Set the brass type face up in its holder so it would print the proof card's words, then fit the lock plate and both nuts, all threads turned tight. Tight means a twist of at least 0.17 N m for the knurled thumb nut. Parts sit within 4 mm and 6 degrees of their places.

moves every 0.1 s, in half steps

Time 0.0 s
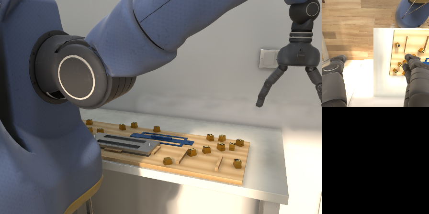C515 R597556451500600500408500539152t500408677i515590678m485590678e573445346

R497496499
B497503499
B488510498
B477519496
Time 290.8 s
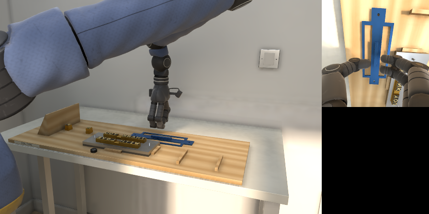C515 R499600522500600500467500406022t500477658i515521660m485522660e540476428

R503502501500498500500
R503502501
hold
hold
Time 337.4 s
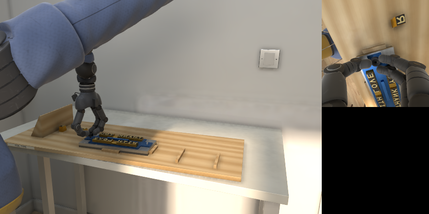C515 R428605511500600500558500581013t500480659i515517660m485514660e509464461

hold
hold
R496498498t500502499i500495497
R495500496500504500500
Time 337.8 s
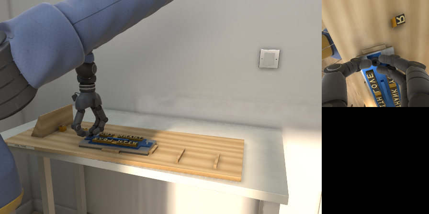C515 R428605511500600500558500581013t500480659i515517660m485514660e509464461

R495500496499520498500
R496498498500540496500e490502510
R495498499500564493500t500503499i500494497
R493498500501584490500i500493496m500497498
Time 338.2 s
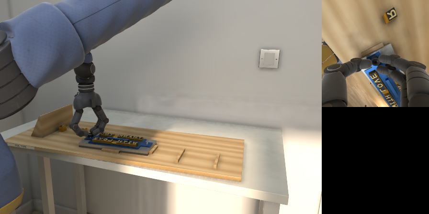C515 R428605510503600500579498562013t500480659i515517660m485514661e507465463

R493498500503592489500
R494498501503594489500e481512523
R496498500507594492500
R497498502508594493500
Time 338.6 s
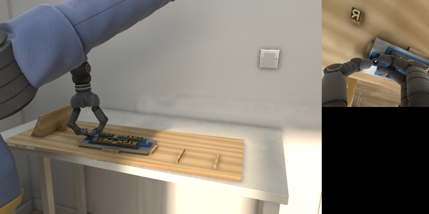C515 R428606511509600498600491498013t500480658i515517660m485514661e504467467

R498498501509594495500e501518509
R498498501509594495500
R499500503510594497500
R499500503510594497500
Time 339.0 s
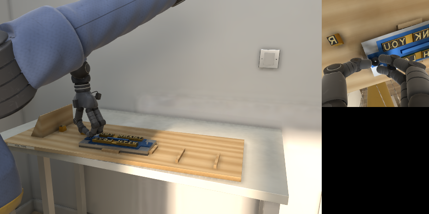C515 R428606511510599497580490441013t500480659i515517660m485514660e506471468

R501498502511594496500e508518502
R501498502510592497500
R501500502510590497500
R501500502510588497500e500500500
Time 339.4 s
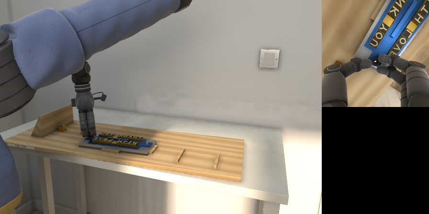C515 R428605511509600497516496401013t500480659i515516660m485514660e508476468

R503498501507574496500e483470498
R503498501505556497500
R503498501503532498500
hold
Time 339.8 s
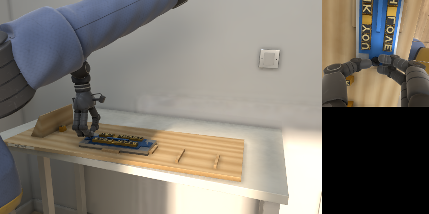C515 R428605511510599497474500404013t500480659i515516660m485515660e506472468

hold
R501500502503538498500e503506501
R500500500508578498500
R500500500510596497500
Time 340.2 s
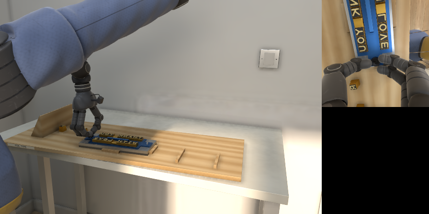C515 R428605511510599497455502411013t500480659i515516660m485515660e507473468

R502500499510598497500m500497500e510520501
R502500499510598497500
R501500497511596496500
R501500497511598496500e512522500
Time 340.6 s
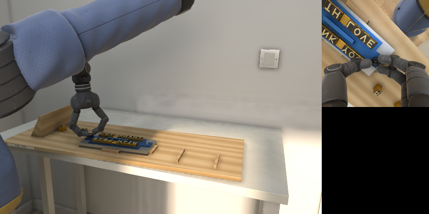C515 R428605511509600497408508463013t500480659i515516659m485515660e509477468

R501500497510598497500
R501500497510596497500e507514500
R500500496510592497500e495482499
R500500496510590497500t500504498i500496498e492478498
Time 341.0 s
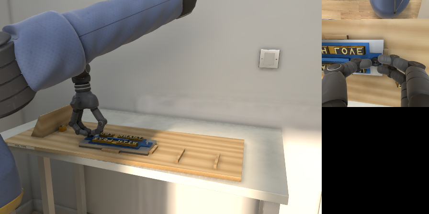C515 R428605511510600498409510541013t500480659i515515659m485515661e509478469

R500500496510592497500m500496498
R500500496511594498500e511518498
R499500494511596498500
R497500495510598497500e508520502
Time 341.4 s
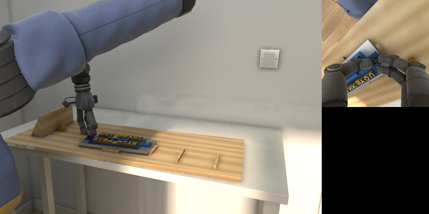C515 R428605511510600498457506590013t500481659i515515658m485517661e510479469

R497500495508580498500i500496499m500494497
R498500497503542498500
hold
hold
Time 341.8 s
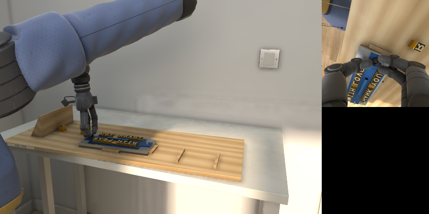C515 R428605511510599498493503600013t500481659i515515658m485517661e510481469

Rt500502499i500497499m500495497e501492497
R500500496500494500500t500501500i500499500m500498499e493472495
R500500496497464502500t500499500i500501500m500501500e486458492
R501500497492430502500t500498500i500502500m500502500
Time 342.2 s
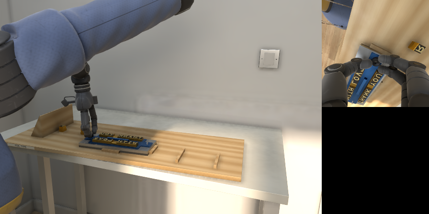C515 R428605511510599498483504598013t500481659i515516659m485517661e508475468

R499500498489412502500t500496500i500503500m500504500e492482498
R500498500489406502500t500496500i500503500m500504500
R498496501489402502500m500504500e494482497
R498498501490402503500t500499500i500502501m500502499
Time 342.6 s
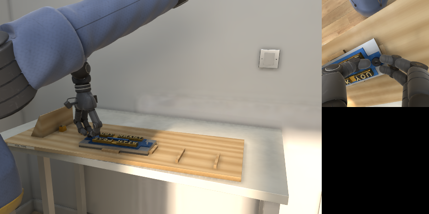C515 R428606511510599497425509565021t500477659i515520659m485521661e506471468

R498498501490402503500e494484497
R500498500489402502500i500501501m500500499
R497496502489404502500e488480500
R497498502490406503500
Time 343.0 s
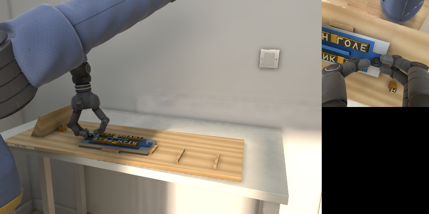C515 R428606511510599497401510498022t500476659i515521660m485522660e503467468

R498496501490410503500e502502499
R497498499489410502500
R496498500489406502500
R496498500490404503500e490486499
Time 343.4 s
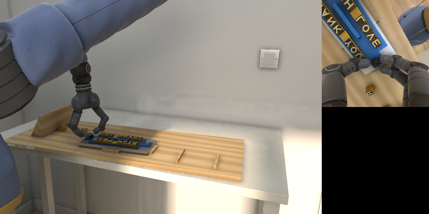C515 R428606511510599497419506442022t500476659i515521660m485522660e502465468

R496498500490402503500
R496498500490402503500e486480499
R496498500490404503500
R496496500492404502500
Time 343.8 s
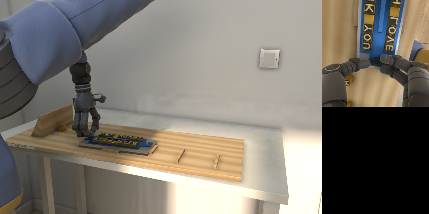C515 R428606512510599497487498401022t500476659i515521660m485522660e499461468

R496498498491402501500e484482500
R496498498489402502500
R495496499489404502500e483478498
R496498498490404503500
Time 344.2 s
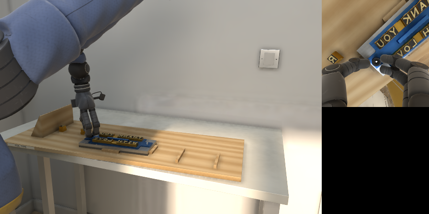C515 R427606511510599497555492417022t500476659i515521660m485522660e494456468

R496498498490402503500e485480497
R496496498489402502500
R496496498489404502500
R496498498489404502500e485482497
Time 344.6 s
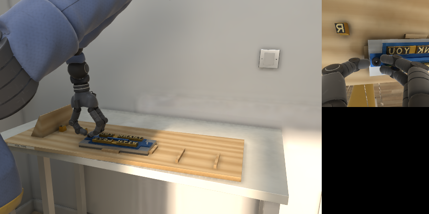C515 R427606511511599497596489475022t500476659i515521660m485522660e490451467

R499498498490404503500
R498496497490404503500e484480496
R498496497489402502500
R499496498489402502500
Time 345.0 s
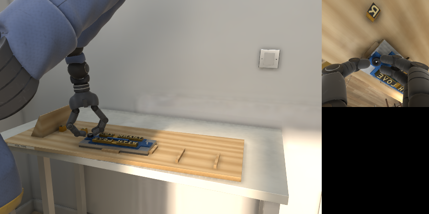C515 R427606510511599498588492546022t500476659i515521660m485522660e486446466

R497498499489404504500e484484496
R499498498492432502500
R499498498497470499500
R499498498500494500500
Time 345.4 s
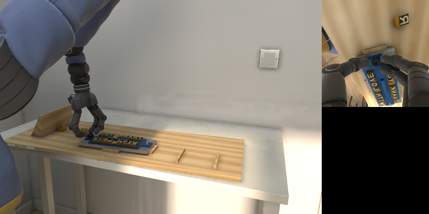C515 R427606510510599498556496583022t500476659i515521660m485522660e483443466

R497498499
Rt500502500i500499501m500498500
Rt500506500i500495501m500495500
R497498499500502500500i500495500m500495500
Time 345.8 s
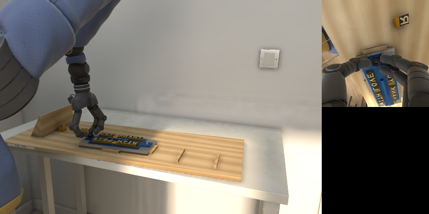C515 R427606510510599498556496583019t500479659i515520661m485520660e483443466

Rt500504500i500494500m500495500
Rt500503500i500494500m500499500
R497498499503528498500t500499499i500494499m500500499
R496498500508568498500i500493499
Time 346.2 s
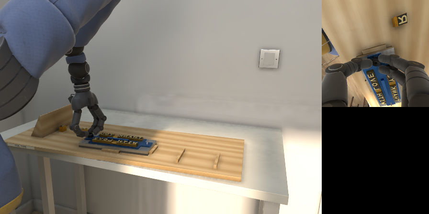C515 R427606511510599498563495578013t500481659i515516662m485519661e484443466

R497500499510590497500i500493498e522524506
R499500498510596497500t500499500i500493498
R498498497510598497500t500502499i500498498m500498499e522526506
R497498495511600498500t500504499i500498498m500497499
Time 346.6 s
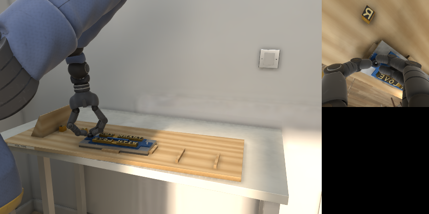C515 R427606511510599497595491529012t500480658i515510661m485520661e488448467

R497498495511600498500t500505498i500498498m500495498e523526503
R497498495510598497500
R497498495510598497500i500497498m500494498
R497498495511598496500e521526504
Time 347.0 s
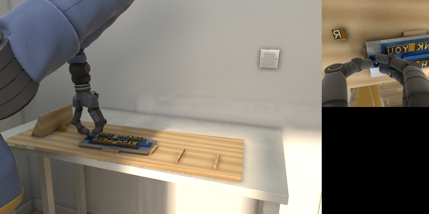C515 R428606512510599497586490449011t500482658i515510661m485520661e493453467

R494498494511598496500i500497497
R494498494510598497500e518526503
R494498494511598498500e520526502
R494498494512598497500e518526503
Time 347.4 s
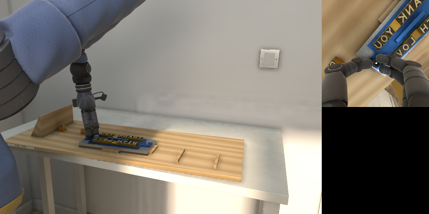C515 R428606512510599497530494405011t500482658i515510661m485520661e497458467

R494498497511598496500e516526504
R492498498510598497500
R493498500510598497500e518526503
R493498500511598498500
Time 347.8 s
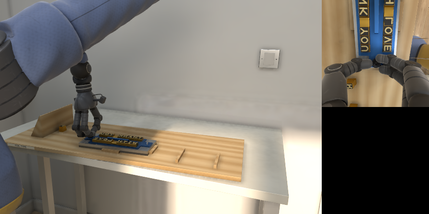C515 R429606511510599497459501409011t500482658i515510661m485520660e501463467

R493498500511598496500e515522503
R494498501511598496500
R494498501511598496500e511522503
R495498503511598498500
